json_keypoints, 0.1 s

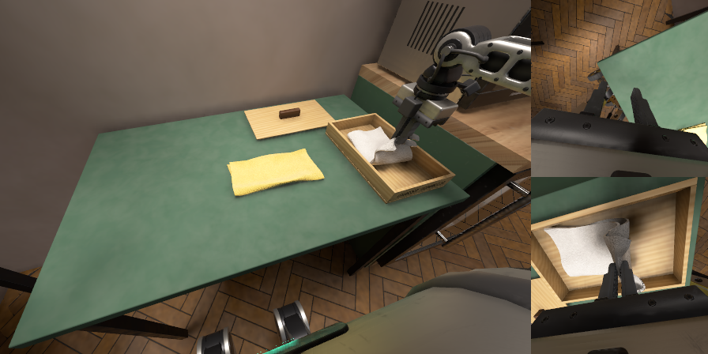R 409 -489 96, 3 -1 -100, -100 0 -3, 7. L 300 340 172, 0 0 -100, 80 -60 0, 40. Base. Head -17 49. Camera 115 -23 414, 63 -20 -75, -30 -95 0
{"right": {"points": [405.1, -488.1, 216.1, 422.5, -488.8, 96.6, 395.2, -488.8, 95.7]}, "left": {"points": [300.0, 340.3, 291.7, 324.0, 322.2, 171.6, 275.7, 358.2, 171.7]}, "base": [0.0, 0.0, 0.000], "head": [-0.302, 0.849]}

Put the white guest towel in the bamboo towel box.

{"right": {"points": [380.7, -489.1, 184.5, 393.5, -489.3, 64.5, 369.2, -489.3, 64.4]}, "left": {"points": [299.8, 340.5, 291.6, 323.8, 322.5, 171.5, 275.6, 358.5, 171.6]}, "base": [-0.1, 0.0, 0.000]}
